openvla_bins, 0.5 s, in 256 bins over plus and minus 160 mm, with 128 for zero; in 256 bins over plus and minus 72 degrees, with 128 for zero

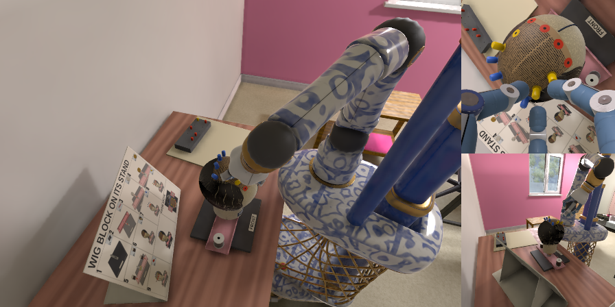R 25 45 628, -15 23 96, -11 96 -25, 22, tips 0 -19 146, 17 9 147, -16 9 147. Base. Camera 823, 2 -70 -71

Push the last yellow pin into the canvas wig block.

128 129 128 128 128 128 39 128 128 128 128 128 128 128 128 128 130 86 128
